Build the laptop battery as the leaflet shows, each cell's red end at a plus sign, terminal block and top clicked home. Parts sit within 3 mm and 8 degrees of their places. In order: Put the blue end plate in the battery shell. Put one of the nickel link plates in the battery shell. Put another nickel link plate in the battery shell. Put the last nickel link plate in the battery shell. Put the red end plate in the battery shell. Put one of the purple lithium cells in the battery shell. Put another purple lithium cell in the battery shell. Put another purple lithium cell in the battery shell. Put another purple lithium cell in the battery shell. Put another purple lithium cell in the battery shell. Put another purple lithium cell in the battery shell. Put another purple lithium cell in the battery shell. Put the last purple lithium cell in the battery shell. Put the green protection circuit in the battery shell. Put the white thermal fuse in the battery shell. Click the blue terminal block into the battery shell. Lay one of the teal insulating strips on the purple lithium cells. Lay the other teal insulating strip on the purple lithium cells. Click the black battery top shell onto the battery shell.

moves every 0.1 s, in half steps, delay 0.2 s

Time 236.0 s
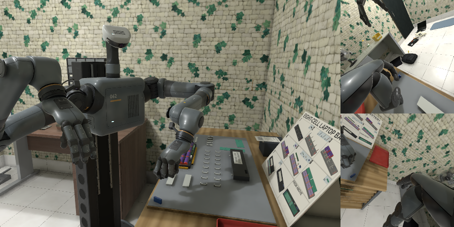C513 R438556393500600501578501438096t517487622i529606623m506607625r482607621e354562429 L494598429497600501559501581006t517470607i525437609m506456575r487460566e539535529

L488520463500484498500e478502465
L495520478498490498500
L498516492
L500508498
L500502500500500500500
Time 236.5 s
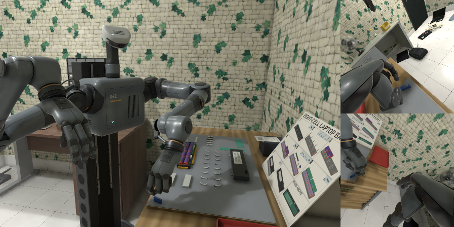C513 R438555392500600501578501438096t517487622i529606623m506607625r482607621e354562429 L490603418500600501545499589006t517470607i525437609m506456575r487460566e535536521

hold
hold
L496500502500498500500
L492504504500496500500
L492514504
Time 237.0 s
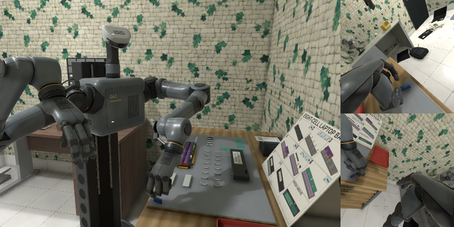C513 R438556393500600501578501438096t517487622i529606623m506607625r482607621e354562429 L490604418499600501544499590006t517470607i525437609m506456575r487460566e534536520

L496524504
L500526500
L500522500
L500512500
L500506500
